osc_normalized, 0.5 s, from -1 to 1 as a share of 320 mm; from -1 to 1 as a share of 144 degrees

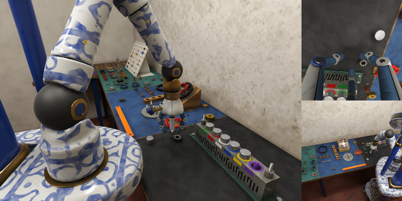R 340 231 97, 1 -2 -100, 10 99 -2, 44, tips 0 -30 147, 26 15 147, -26 15 147. Base. Camera 262 -371 509, 0 91 -41, 100 -2 -4

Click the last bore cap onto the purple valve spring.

[-0.236, 0.148, -0.069, -0.001, -0.001, -0.013, 0.37, 0.000, 0.000, 0.000, 0.000, 0.000, 0.000, 0.000, 0.000, 0.000, 0.000, 0.000, 0.000]
